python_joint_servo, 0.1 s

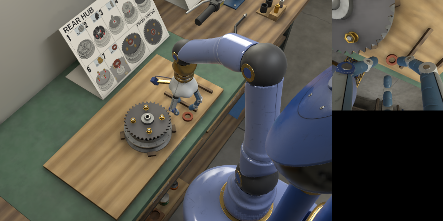R joints 37 11 19 121 -5 50 72, 401 -122 97, 0 0 -100, 5 -100 0, 43, tips 0 -30 147, 26 15 146, -26 15 146. Torso joints 467. Camera -63 538 1157, 37 -46 -80, -77 -63 0
arm.servo_j([0.649, 0.185, 0.336, 2.107, -0.081, 0.865, 1.254])
arm.gripper.move(0.043)
arm.move_thumb(0.000, -0.030, 0.147)
arm.move_index(0.026, 0.015, 0.146)
arm.move_middle(-0.026, 0.015, 0.146)
torso.move(0.467)

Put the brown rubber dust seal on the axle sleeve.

arm.servo_j([0.675, 0.229, 0.303, 2.152, -0.106, 0.774, 1.216])
arm.gripper.move(0.046)
arm.move_thumb(0.000, -0.031, 0.147)
arm.move_index(0.027, 0.015, 0.146)
arm.move_middle(-0.027, 0.015, 0.146)
